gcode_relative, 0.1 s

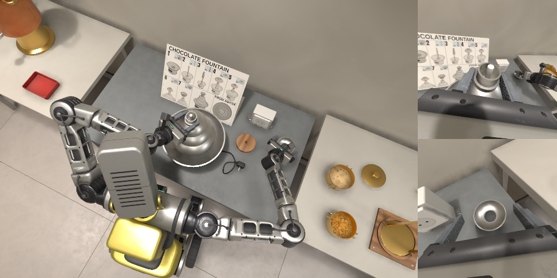R 516 -472 86, 71 -34 -62, -43 -90 0, 110. L 405 -46 336, 82 -44 -37, -48 -88 -1, 53. Base. Camera 4 -233 1263, 34 10 -93, 30 -95 1

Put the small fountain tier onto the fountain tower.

T2 G91 G1 X-0.1 Y0.2 Z-2.8 A0.0 B0.0 C0.0 S43.5
